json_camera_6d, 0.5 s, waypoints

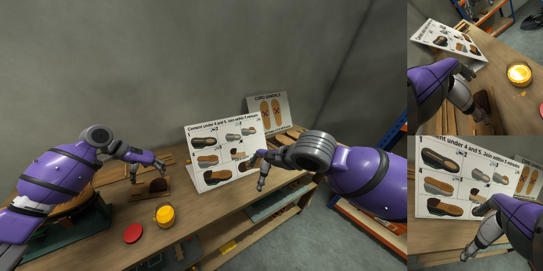R 181 138 481, -21 83 51, 3 -52 85, 91, tips 15 -7 125, 23 97 127, 6 101 126, -10 40 66. L -211 159 520, 0 86 52, -92 20 -33, 90, tips 15 6 125, 24 -99 125, 6 -99 125, -10 -40 66. Base. Camera 531, 0 -85 -52
{"right": {"position": [0.181, 0.138, 0.481], "rotation": [-0.977, -0.195, -0.087, 0.028, -0.520, 0.854], "gripper": 0.091, "thumb": [0.015, -0.007, 0.125], "index": [0.023, 0.097, 0.127], "middle": [0.006, 0.101, 0.126], "ring": [-0.010, 0.040, 0.066]}, "left": {"position": [-0.211, 0.159, 0.520], "rotation": [0.389, 0.477, -0.788, -0.921, 0.202, -0.332], "gripper": 0.090, "thumb": [0.015, 0.006, 0.125], "index": [0.024, -0.099, 0.125], "middle": [0.006, -0.099, 0.125], "ring": [-0.010, -0.040, 0.066]}, "base": [0.000, 0.000, 0.000]}

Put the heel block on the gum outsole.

{"right": {"position": [0.181, 0.139, 0.481], "rotation": [-0.977, -0.195, -0.088, 0.027, -0.519, 0.855], "gripper": 0.091, "thumb": [0.015, -0.007, 0.125], "index": [0.024, 0.100, 0.126], "middle": [0.006, 0.101, 0.126], "ring": [-0.010, 0.040, 0.066]}, "left": {"position": [-0.205, 0.194, 0.590], "rotation": [0.182, 0.514, -0.838, -0.983, 0.093, -0.156], "gripper": 0.090, "thumb": [0.015, 0.006, 0.125], "index": [0.024, -0.098, 0.125], "middle": [0.006, -0.099, 0.125], "ring": [-0.010, -0.040, 0.066]}, "base": [0.000, 0.000, 0.000]}
